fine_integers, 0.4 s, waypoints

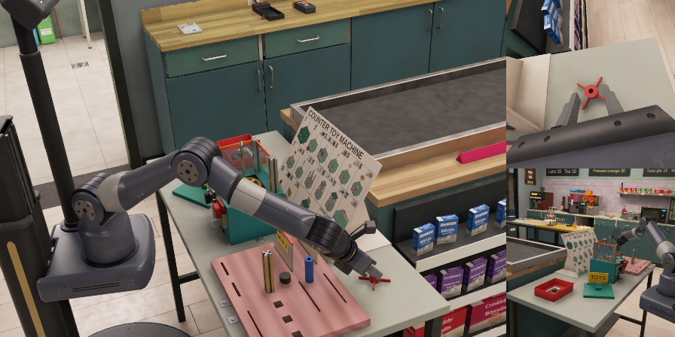R 738 -259 825, 59 26 -77, 41 -91 0, 42. Base. Camera 376 -1390 1805, 7 87 -50, 99 -12 -7
73844,-25875,82481,-27640,-5945,-10067,4173,0,0,0

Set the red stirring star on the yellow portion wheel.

75119,-25271,80804,-27635,-5943,-10057,4173,7,13,5
